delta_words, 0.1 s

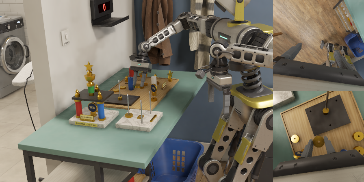R -26 718 2118, -21 91 -37, -87 -1 49, 37. L 274 563 1386, 0 100 0, -26 0 96, 110. Base. Camera 793, -2 34 94, 100 5 0

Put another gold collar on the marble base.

R right 2 up 30 near 43 tipaway 0 close 37 L right 0 B500500500
